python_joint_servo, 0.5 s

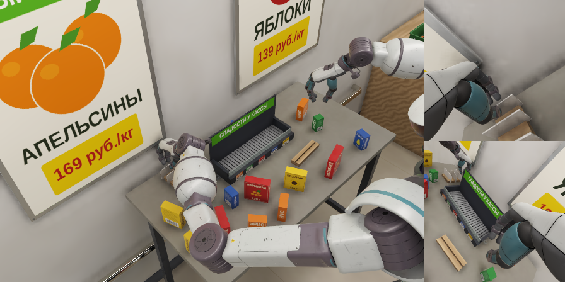R joints 69 74 -52 118 75 -62 14, 620 -330 264, 0 0 -100, 88 47 0, 24, tips 21 36 153, 34 80 155, 9 80 154. L joints 71 34 -63 75 25 -58 46, 921 248 74, 17 14 -98, -98 -4 -18, 13, tips 22 -41 154, 34 -75 155, 9 -75 155. Torso joints 538. Base. Camera -105 829 1338, 55 -44 -70, -66 -75 -5
right.servo_j([1.201, 1.287, -0.904, 2.063, 1.317, -1.085, 0.246])
right.gripper.move(0.024)
right.move_thumb(0.021, 0.036, 0.153)
right.move_index(0.034, 0.080, 0.155)
right.move_middle(0.009, 0.080, 0.154)
left.servo_j([1.243, 0.601, -1.103, 1.312, 0.429, -1.019, 0.810])
left.gripper.move(0.013)
left.move_thumb(0.022, -0.041, 0.154)
left.move_index(0.034, -0.075, 0.155)
left.move_middle(0.009, -0.075, 0.155)
torso.move(0.538)
base.move(0.000, 0.000, 0.000)

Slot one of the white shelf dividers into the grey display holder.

right.servo_j([1.200, 1.288, -0.904, 2.063, 1.318, -1.084, 0.246])
right.gripper.move(0.025)
right.move_thumb(0.022, 0.035, 0.154)
right.move_middle(0.008, 0.079, 0.154)
left.servo_j([1.254, 0.576, -1.106, 1.259, 0.480, -1.040, 0.767])
left.move_thumb(0.022, -0.042, 0.154)
